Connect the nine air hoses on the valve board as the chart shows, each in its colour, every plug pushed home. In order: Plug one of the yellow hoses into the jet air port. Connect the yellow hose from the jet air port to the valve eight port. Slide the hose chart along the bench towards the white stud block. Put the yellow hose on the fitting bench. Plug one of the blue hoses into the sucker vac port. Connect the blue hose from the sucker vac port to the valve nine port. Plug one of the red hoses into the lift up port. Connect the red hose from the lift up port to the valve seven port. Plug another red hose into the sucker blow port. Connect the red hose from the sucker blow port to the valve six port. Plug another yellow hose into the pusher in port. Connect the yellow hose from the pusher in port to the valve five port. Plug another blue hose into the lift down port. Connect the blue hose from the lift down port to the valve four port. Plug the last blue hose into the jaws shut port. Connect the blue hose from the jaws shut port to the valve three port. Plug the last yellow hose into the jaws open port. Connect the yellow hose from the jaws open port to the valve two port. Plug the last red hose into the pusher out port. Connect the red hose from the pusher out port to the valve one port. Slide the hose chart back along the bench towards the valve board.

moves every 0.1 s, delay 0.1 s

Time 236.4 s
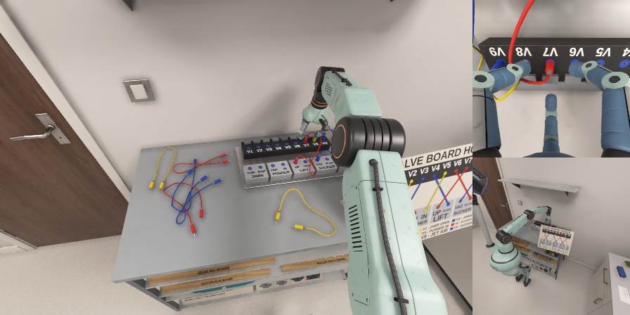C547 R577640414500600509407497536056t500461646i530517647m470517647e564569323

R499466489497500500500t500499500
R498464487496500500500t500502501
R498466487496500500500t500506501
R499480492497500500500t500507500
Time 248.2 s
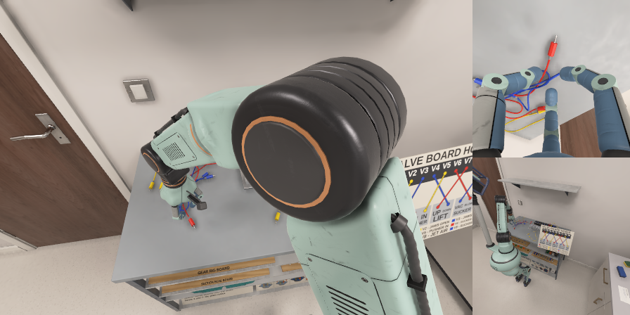C547 R462644327498600503409500459028t500478646i519511646m481511646e516526280

R501527494498485498500
hold
R500500500
hold
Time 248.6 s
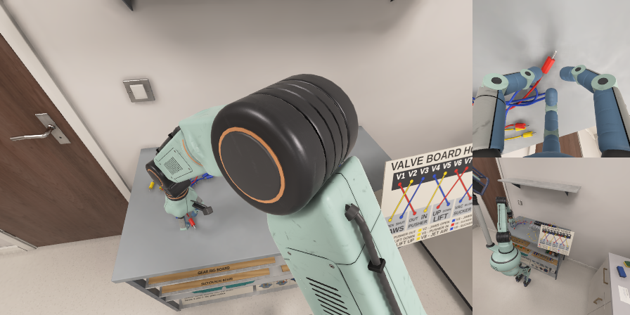C547 R462653325500600500418500443028t500478646i519511646m481511646e511531284

R500502500t500501500i499500500m501499500
R502510500t500505498i494497497m506496497
R503518500499500501500t500501500i499500500m501499500
R502520501t500506498i493496497m508496497
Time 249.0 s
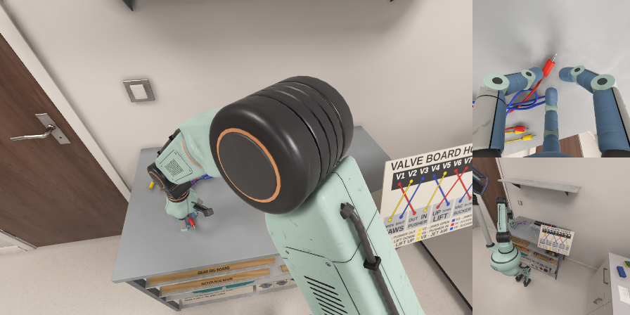C547 R462656325500600500418500443022t500480646i516510645m484509645e511532285

R501516500500500500500t500498501i502501501m498501501
R500510499t500504499i495497498m505497498
R500505499t500497501i504502502m496502502
Rt500498501m496502502
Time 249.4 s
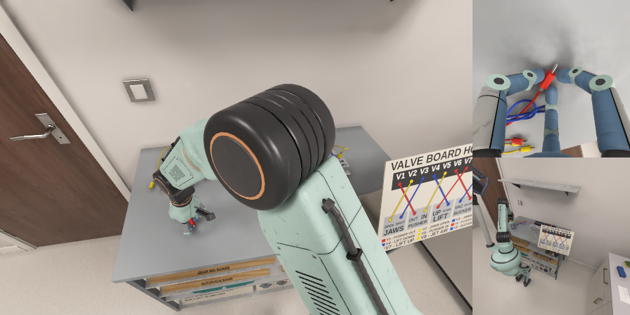C547 R463662325500600500418500443018t500482645i514508644m486508645e509535287

Rm494503502
Rt500497502m495502502
Rt500497502i502501501m496502502
Rt500496502i502501501
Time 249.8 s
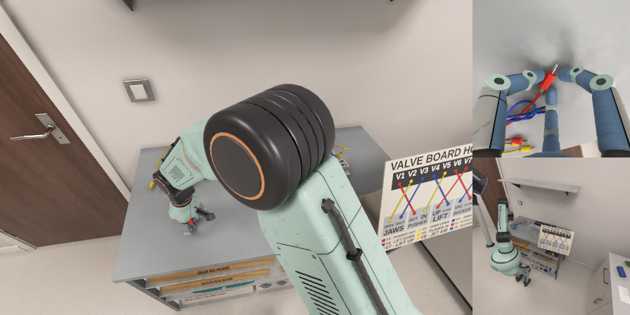C547 R463662325500600500418500443023t500481646i517510646m483510646e508535287

Ri502501501
R500502501
R499502502i502501501
R498502503t500496501m497501501
Rt500496501
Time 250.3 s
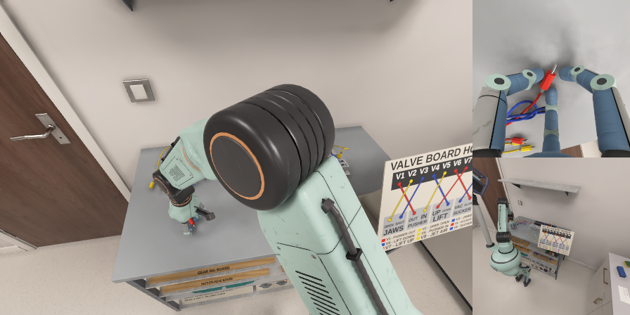C547 R462662325500600500418500443025t500480647i519510647m482511647e508535288

hold
hold
Rt500498501i499501501
Rt500504500i495498500m504498500
